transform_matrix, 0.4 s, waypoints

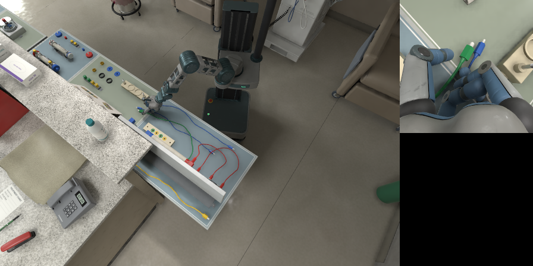R 406 -567 812, 11 -64 -76, -90 27 -36, 21, tips 0 -45 158, -17 0 124, 0 -5 145, 23 0 95. Base. Camera 1176 -28 2247, -40 -9 -91, -15 99 -3
matrix: -0.431 -0.895 0.111 0.406 -0.717 0.266 -0.644 -0.567 0.547 -0.358 -0.757 0.812; gripper: 0.021; thumb: 0.000 -0.045 0.158; index: -0.017 0.000 0.124; middle: 0.000 -0.005 0.145; ring: 0.023 0.000 0.095
base: 0.000 0.000 0.000

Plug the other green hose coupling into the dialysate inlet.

matrix: -0.458 -0.884 0.090 0.403 -0.701 0.297 -0.648 -0.586 0.546 -0.360 -0.756 0.790; gripper: 0.006; index: -0.020 0.000 0.121; middle: 0.000 -0.009 0.141; ring: 0.023 0.000 0.099
